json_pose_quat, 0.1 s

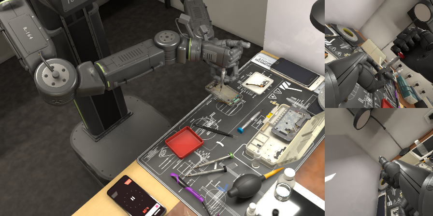R 552 166 221, 25 97 -6, 97 -25 -6, 0, tips 46 84 66, 19 40 48, 4 39 48, -10 38 47, -24 38 54. L 537 99 115, 47 -88 -3, -88 -47 9, 2, tips 14 -28 91, 16 -46 92, 6 -38 53, -9 -36 47, -18 -35 42. Base. Camera 937 -415 763, -53 39 -75, 69 72 -11
{"right": {"position": [0.552, 0.166, 0.221], "rotation": [0.436, -0.588, -0.427, -0.531], "gripper": 0.000, "thumb": [0.046, 0.084, 0.066], "index": [0.019, 0.040, 0.048], "middle": [0.004, 0.039, 0.048], "ring": [-0.010, 0.038, 0.047], "little": [-0.024, 0.038, 0.054]}, "left": {"position": [0.537, 0.099, 0.115], "rotation": [0.385, 0.630, -0.340, 0.582], "gripper": 0.002, "thumb": [0.014, -0.028, 0.091], "index": [0.016, -0.046, 0.092], "middle": [0.006, -0.038, 0.053], "ring": [-0.009, -0.036, 0.047], "little": [-0.018, -0.035, 0.042]}, "base": [0.000, 0.000, 0.000]}

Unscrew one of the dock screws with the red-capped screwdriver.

{"right": {"index": [0.019, 0.041, 0.047], "middle": [0.004, 0.040, 0.046], "ring": [-0.010, 0.039, 0.046], "little": [-0.024, 0.038, 0.053]}, "left": {"position": [0.537, 0.099, 0.114], "gripper": 0.004, "thumb": [0.014, -0.026, 0.091], "index": [0.016, -0.048, 0.092], "ring": [-0.009, -0.035, 0.047]}}
